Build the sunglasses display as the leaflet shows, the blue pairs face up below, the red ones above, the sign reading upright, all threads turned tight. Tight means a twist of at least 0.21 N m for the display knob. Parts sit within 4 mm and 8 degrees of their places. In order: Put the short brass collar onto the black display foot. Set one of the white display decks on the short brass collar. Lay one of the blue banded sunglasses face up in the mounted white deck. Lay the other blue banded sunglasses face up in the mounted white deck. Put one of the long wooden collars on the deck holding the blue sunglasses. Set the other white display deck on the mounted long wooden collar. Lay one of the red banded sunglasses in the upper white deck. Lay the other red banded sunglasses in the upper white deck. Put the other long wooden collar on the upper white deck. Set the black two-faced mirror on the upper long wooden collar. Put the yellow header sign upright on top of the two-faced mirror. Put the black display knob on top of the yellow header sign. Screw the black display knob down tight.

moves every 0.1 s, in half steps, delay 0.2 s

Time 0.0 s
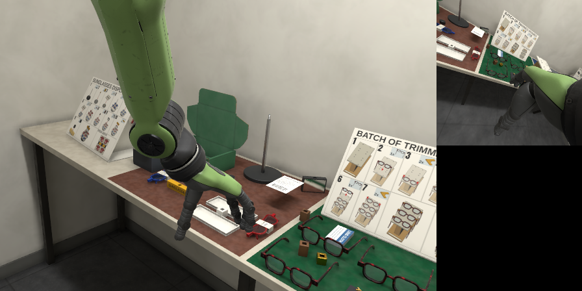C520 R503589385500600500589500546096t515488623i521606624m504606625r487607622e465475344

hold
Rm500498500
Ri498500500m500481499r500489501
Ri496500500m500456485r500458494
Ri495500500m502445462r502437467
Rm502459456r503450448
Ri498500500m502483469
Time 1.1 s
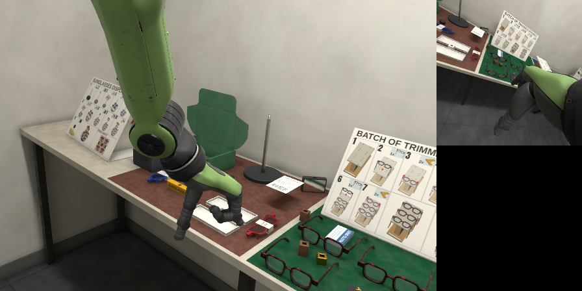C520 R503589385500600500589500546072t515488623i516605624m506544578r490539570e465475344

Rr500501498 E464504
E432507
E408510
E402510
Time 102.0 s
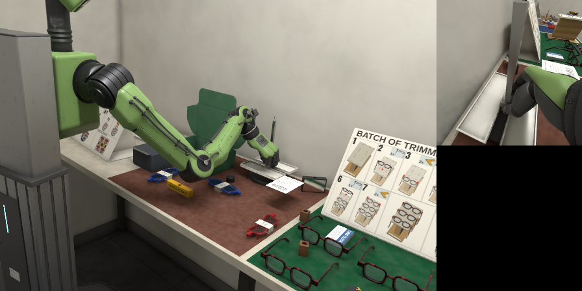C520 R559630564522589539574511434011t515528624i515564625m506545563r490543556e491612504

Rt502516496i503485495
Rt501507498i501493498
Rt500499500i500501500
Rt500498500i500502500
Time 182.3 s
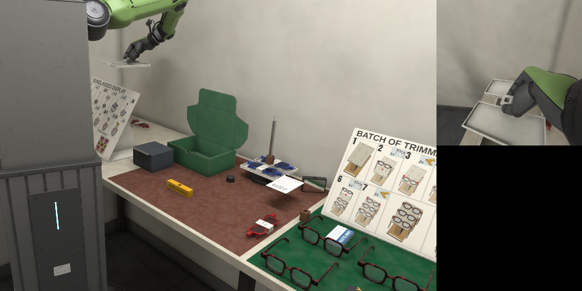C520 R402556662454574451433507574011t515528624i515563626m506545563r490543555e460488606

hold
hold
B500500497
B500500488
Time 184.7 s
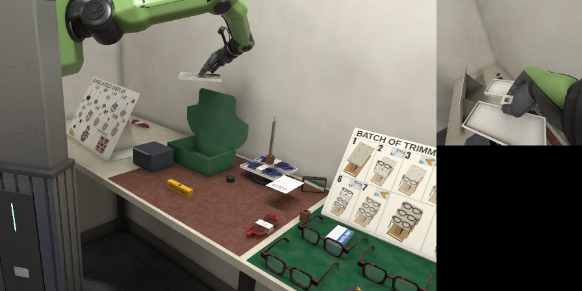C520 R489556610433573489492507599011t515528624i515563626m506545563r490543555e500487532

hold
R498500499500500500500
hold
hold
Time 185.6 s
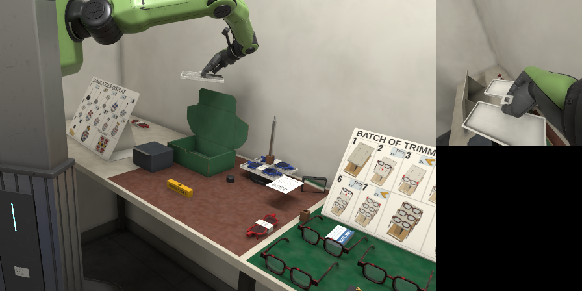C520 R495555606427568491494506600011t515528624i515563626m506545563r490543555e502494527

R599504450498524503500
R600506448496528500500
R599506446495530497500
R598506440496530495500
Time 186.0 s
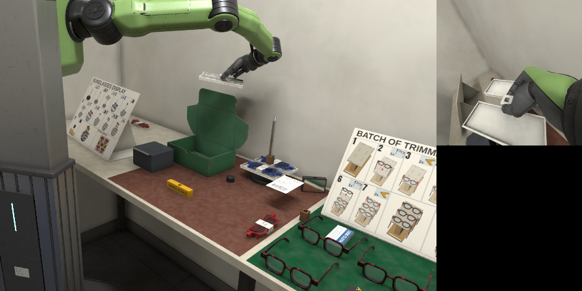C520 R514556596423563502508506600011t515528624i515563626m506545563r490543555e504500523

R594506438495532493500
R592506435493532492500
R588504433494534490500
R586504429492534489500
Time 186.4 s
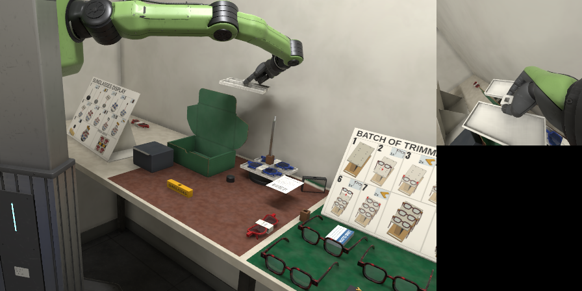C520 R538558583428566520533508594011t515528624i515563626m506545563r490543555e504507519

R583504425492536489500
R581502422492536486500
R577504420493536484500
R576506419493536484500
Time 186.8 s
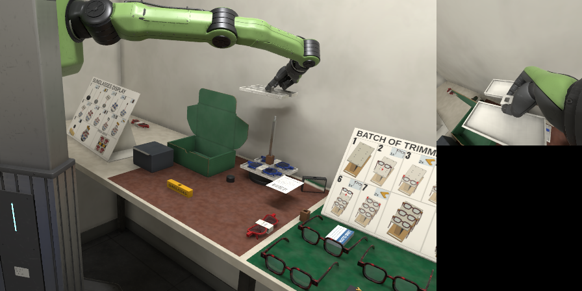C520 R555559569438572532555509583011t515528624i515563626m506545563r490543555e504510516

R571512418491538483500e498520483
R565526424492538482500
R557542436492534482500
R537558459493526487500
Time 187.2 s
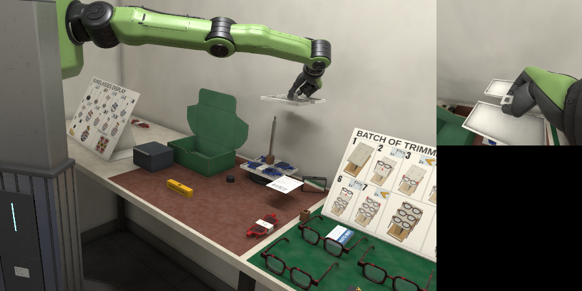C520 R573561551458580543576506564011t515528624i515563626m506545563r490543555e504516513

R520558486496516491500
R507538499
hold
hold
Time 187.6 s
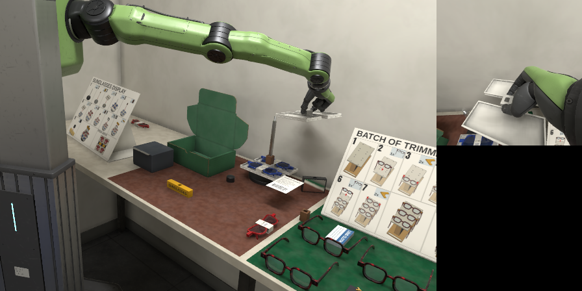C520 R582573542474585546588500548011t515528624i515563626m506545563r490543555e503520508

hold
hold
R490494510500492500500
R478488522503482499500
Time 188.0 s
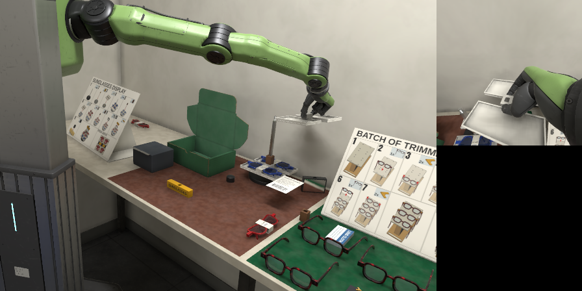C520 R582574542475585546588500547011t515528624i515563626m506545563r490543555e503520508

R464484535506474501500
R454486545509470505500
R443494557508468509500
R440502562508472514500
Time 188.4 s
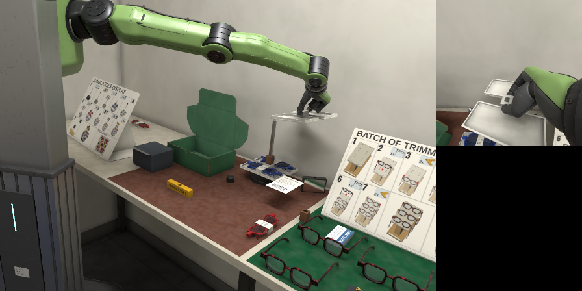C520 R576572548468584544580499560011t515528624i515563626m506545563r490543555e503519509

R446508555508480514500
R458512543505488512500
R471512527501494510500
R481510517502496505500
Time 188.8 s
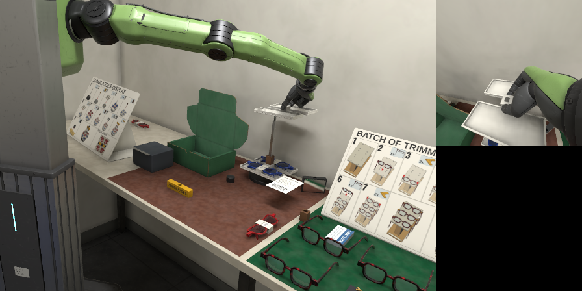C520 R564573560452577542567502574011t515528624i515563626m506545563r490543555e503518510

R487508511501498503500
R492506507
R495504504
hold
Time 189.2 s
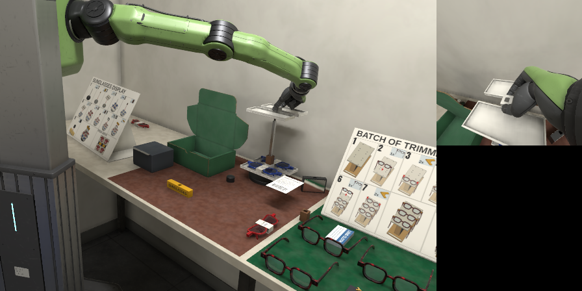C520 R560575564448575541565504575011t515528624i515563626m506545563r490543555e503518510

hold
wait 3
R498500499
R498502499
R500504500e500506500
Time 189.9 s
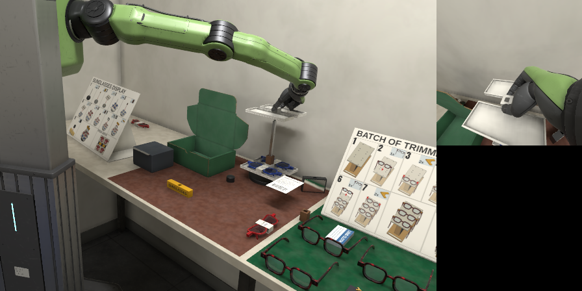C520 R560576564448575541565504575011t515528624i515563626m506545563r490543555e503518510

R500504500e500508500
R500504500e500508500
R499504502e500508500
R497506501e500510500
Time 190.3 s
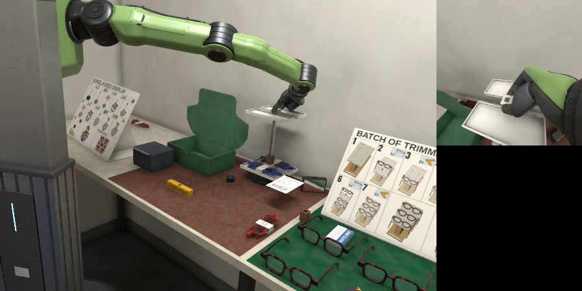C520 R560577564448575541566504575011t515528624i515563626m506545563r490543555e503519510

R498506499e500510500
R498508499e499512502
R500508500e500512500
R500508500e500512500
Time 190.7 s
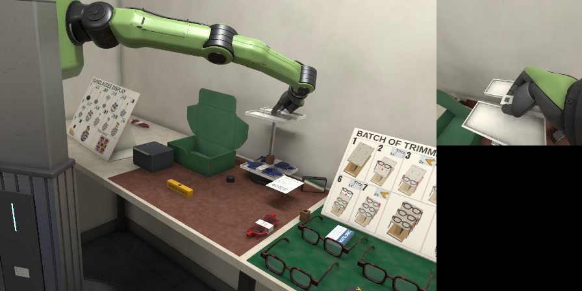C520 R560579564448575541565504575011t515528624i515563626m506545563r490543555e503521510

R500508500e500510500
R498508499e500510500
R497508501e500510500
R497508501e499512502
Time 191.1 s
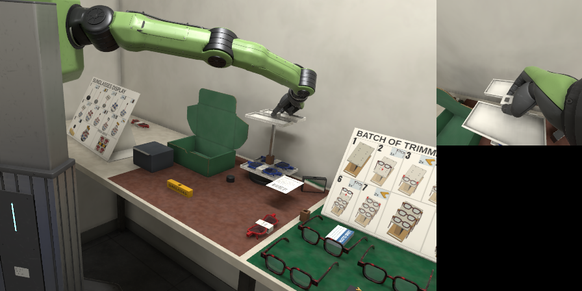C520 R560581564448575541566504575011t515528624i515563626m506545563r490543555e503523510

R500508500e500510500
R500506500e500510500
R500506500e500508500
R500506500e500508500
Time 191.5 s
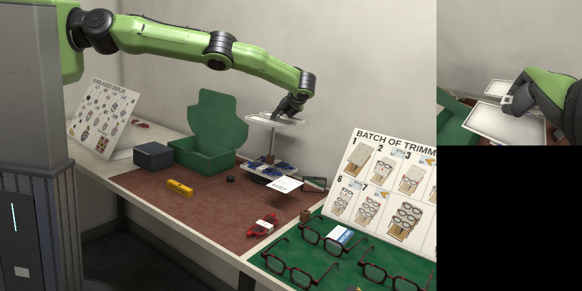C520 R560583564448575541566504575011t515528624i515563626m506545563r490543555e503525510

R500506500e500508500
R499504502
R499502502
R500502500
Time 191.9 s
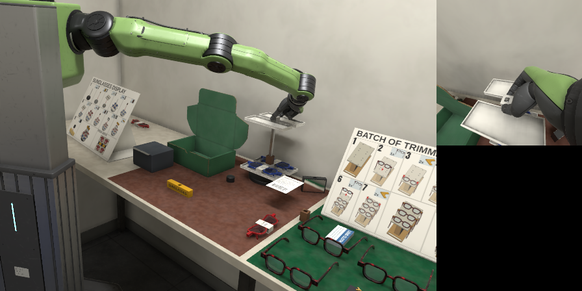C520 R560584564448575541566504575011t515528624i515563626m506545563r490543555e503527510

hold
hold
hold
R500500500
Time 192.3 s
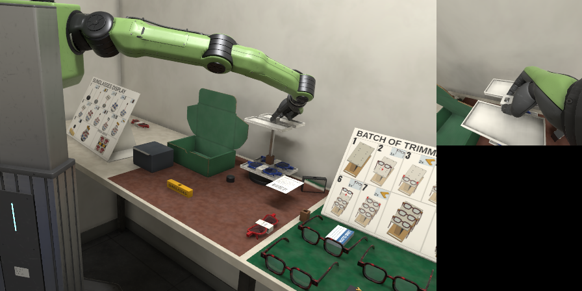C520 R560585564448575541566504575011t515528624i515563626m506545563r490543555e503527510

R499508502e500514500
R499522502e500528500
R500536500e500538500
R500546500e499544497
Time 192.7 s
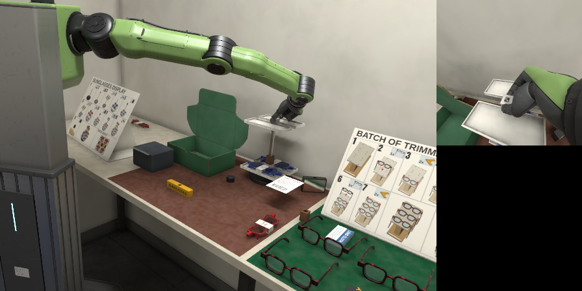C520 R560587564448575541566504575011t515528624i515563626m506545563r490543555e503528510

R500552500e499548497
R500550500e499546497
R500546500e500544500
R500540500e500542500
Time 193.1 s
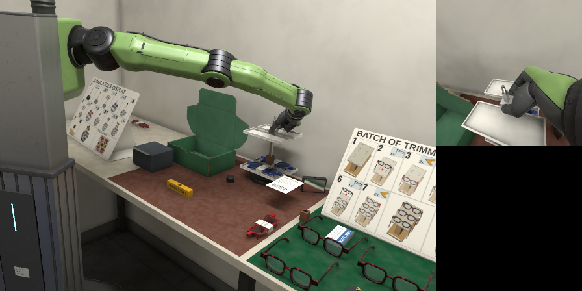C520 R560597564449575541566504575011t515528624i515563626m506545563r490543555e503537510

R500542500e500544500
R500542500e500544500
R500544500e500544500
R502542501e500544500
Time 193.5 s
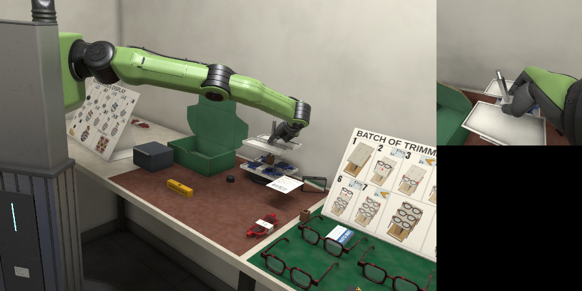C520 R560609564449575541566504575011t515528624i515563626m506545563r490543555e503550510

R500536500e501542503
R500522500e501532503
R500508500e501514503
hold
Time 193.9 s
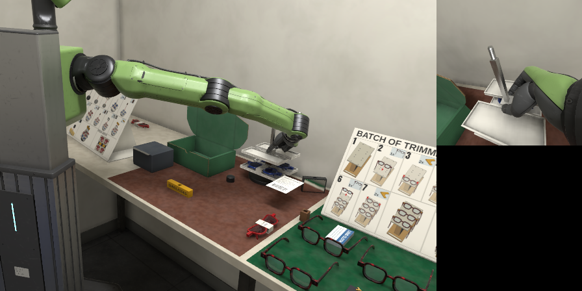C520 R560616564448575541566504575011t515528624i515563626m506545563r490543555e503557510

hold
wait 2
Rt501516495i503484495
Rt500505499i501495499
Rt500499500i500501500
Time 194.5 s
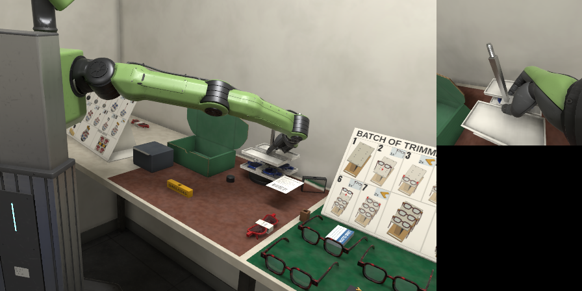C520 R560616564448575541565504575011t515528624i515563626m506545563r490543555e503559510

Rt500498500i499502500
Rt500497500i499503500
Rt500496500i500504500
Rt500492500i500509499m500499505r500498505
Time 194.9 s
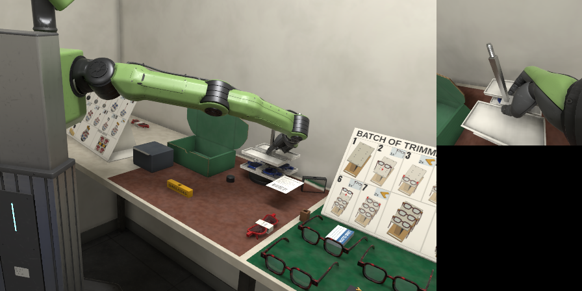C520 R560616564448575541566504575015t515526624i515566626m506545563r490543555e503559510

R499500502t500495500i500507499m500499504r500497506
Rt500498500m500500507r500497507
Rm500500506r500500506
Rm500500506
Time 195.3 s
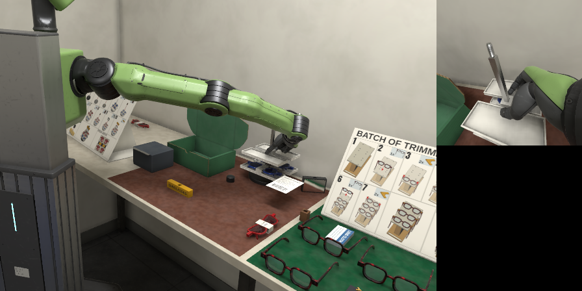C520 R560617564448575541566504575024t515519624i515574625m506544567r490540560e503559510

hold
Rr500500501
Rm500500501
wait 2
R498496499
R498488499e500490500
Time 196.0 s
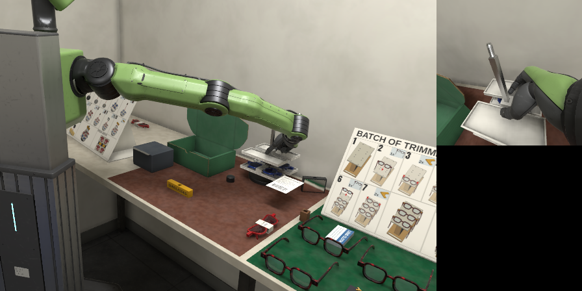C520 R560617564448575541566504575024t515520624i515574625m506544574r490540566e503559510

R500476500e500478500
R497468501e500468500
R497462501e500462500
R498456499e500458500
